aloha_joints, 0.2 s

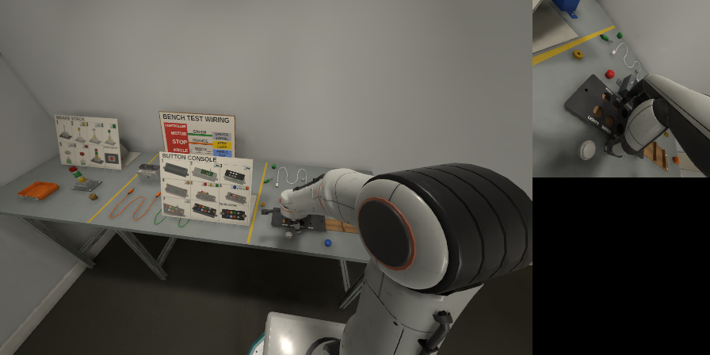R joints -21 9 132 -86 27 79, 556 95 885, 2 -24 -97, 100 1 2, 71, tips 21 4 177, 21 130 178, 9 62 105, -14 57 94, -30 55 84. Torso joints 504. Base. Head 8 41. Camera 25 169 1578, 75 11 -66, 14 -99 0
[-0.360, 0.157, 2.308, -1.493, 0.476, 1.386, 0.52, 0.021, 0.004, 0.177, 0.021, 0.130, 0.178, 0.009, 0.062, 0.105, -0.014, 0.057, 0.094, -0.030, 0.055, 0.084, 0.504, 0.000, 0.000, 0.000, 0.141, 0.715]

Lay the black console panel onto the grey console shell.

[-0.360, 0.157, 2.308, -1.493, 0.476, 1.385, 0.47, 0.021, 0.010, 0.176, 0.021, 0.127, 0.178, 0.009, 0.062, 0.105, -0.014, 0.057, 0.094, -0.030, 0.055, 0.084, 0.504, 0.000, 0.000, 0.000, 0.139, 0.715]
